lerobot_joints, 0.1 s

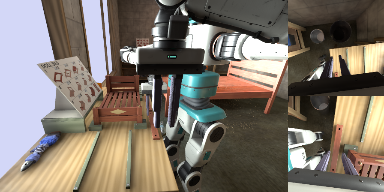R joints 80 7 -98 113 -103 85 32, 288 29 77, 0 0 -100, 96 -27 0, 48. L joints 93 71 -76 104 -85 105 -70, 419 379 254, 0 0 -100, 97 -25 0, 24. Torso joints 396. Base. Camera 561 625 425, -32 -88 -36, -94 34 1
{"right_j1.pos": 80.2, "right_j2.pos": 7.5, "right_j3.pos": -98.1, "right_j4.pos": 112.8, "right_j5.pos": -102.5, "right_j6.pos": 85.3, "right_j7.pos": 32.4, "right_grip.pos": 37, "left_j1.pos": 92.6, "left_j2.pos": 70.7, "left_j3.pos": -76.2, "left_j4.pos": 104.5, "left_j5.pos": -84.8, "left_j6.pos": 105.5, "left_j7.pos": -70.2, "left_grip.pos": 19, "t1.pos": 395.9, "forward.pos": 0.0, "left.pos": 0.0, "turn_left.pos": 0.0}

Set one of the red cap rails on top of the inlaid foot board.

{"right_j1.pos": 78.2, "right_j2.pos": 7.2, "right_j3.pos": -100.4, "right_j4.pos": 111.5, "right_j5.pos": -105.2, "right_j6.pos": 83.6, "right_j7.pos": 32.2, "right_grip.pos": 37, "left_j1.pos": 92.6, "left_j2.pos": 70.7, "left_j3.pos": -76.2, "left_j4.pos": 104.5, "left_j5.pos": -84.8, "left_j6.pos": 105.5, "left_j7.pos": -70.2, "left_grip.pos": 19, "t1.pos": 396.0, "forward.pos": 0.0, "left.pos": 0.1, "turn_left.pos": 0.0}
